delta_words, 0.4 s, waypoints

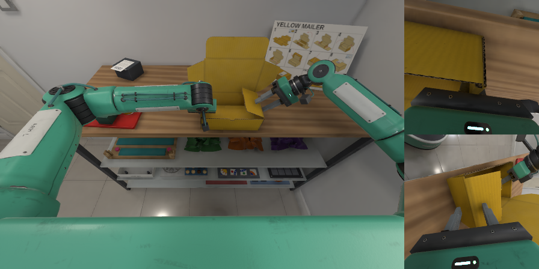R 251 408 475, -68 72 10, -73 -69 1, 51. L -1 462 492, 1 83 56, -100 -1 3, 9. Base. Head 0 52. Camera 1355, 0 79 61, 100 0 0

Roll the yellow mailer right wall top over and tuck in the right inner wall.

R left 9 down 20 away 3 tipaway 13 cw 8 tipright 24 close 5 L down 3 tipaway 1 close 9 B500500500 E500500
